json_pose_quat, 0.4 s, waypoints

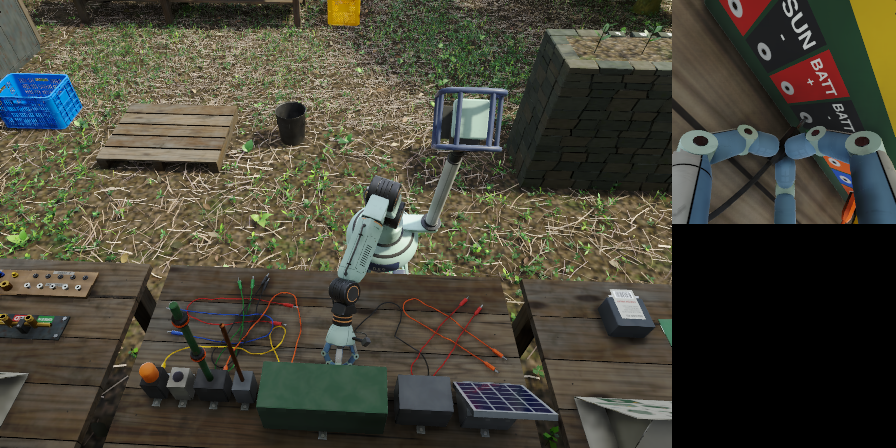R 671 -187 41, 68 -5 -73, 30 -89 34, 9, tips 0 -14 132, 9 5 131, -11 8 132. Base. Camera 1260 -175 1359, -67 -2 -74, -3 100 0
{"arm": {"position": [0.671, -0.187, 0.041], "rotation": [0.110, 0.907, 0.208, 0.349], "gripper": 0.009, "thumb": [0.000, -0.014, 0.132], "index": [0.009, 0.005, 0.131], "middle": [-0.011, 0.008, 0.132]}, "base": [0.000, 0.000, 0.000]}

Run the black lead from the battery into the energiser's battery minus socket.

{"arm": {"position": [0.679, -0.187, 0.040], "gripper": 0.000, "thumb": [0.000, -0.008, 0.128], "index": [0.007, 0.004, 0.130], "middle": [-0.004, 0.001, 0.125]}}
